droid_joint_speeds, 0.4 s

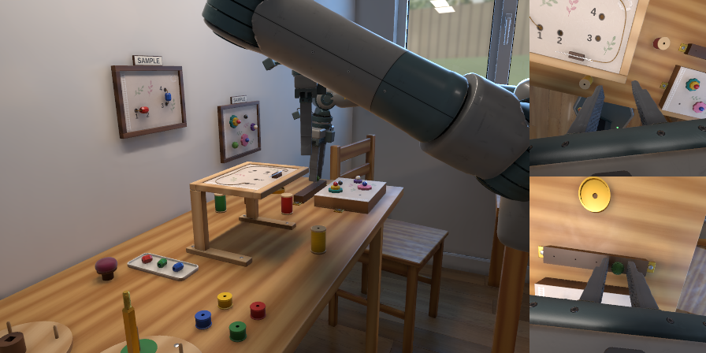R joints 98 25 -97 78 -86 83 -143, 730 -134 51, 10 3 -99, 28 -96 0, 33. L joints 126 36 -106 110 119 -87 108, 524 158 213, 0 0 -100, 63 -77 0, 51. Torso joints 554. Base. Camera -62 858 380, 70 -67 -25, -70 -72 -3

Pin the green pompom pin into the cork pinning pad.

[0.00, 0.00, 0.00, 0.00, 0.00, 0.00, 0.00, 0.93, 0.00, 0.00, 0.00, 0.00, 0.00, 0.00, 0.00, 0.60, 0.000, 0.000, 0.000, 0.000]
